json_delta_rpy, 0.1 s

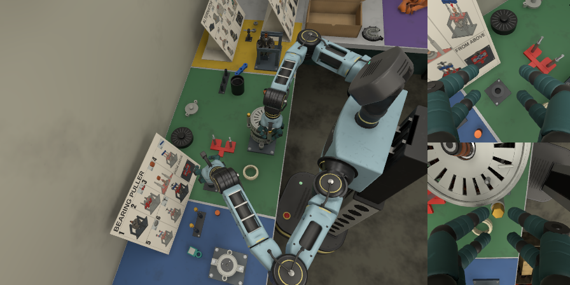R 344 28 178, -2 8 -100, -97 -25 0, 21, tips 19 -19 131, 19 19 131, -19 19 131, -19 -19 131. L 494 299 236, 61 -28 -74, -42 -91 0, 47, tips 19 32 131, 19 -32 131, -19 -32 131, -19 32 131. Base. Camera 168 585 1198, 32 -36 -88, -87 -48 -12

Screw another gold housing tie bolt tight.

{"right": {"position": {"x": -2.5, "y": -2.8, "z": 0.2}, "rotation": {"roll": 0.0, "pitch": 0.1, "yaw": 12.2}, "grip": 0.18}}
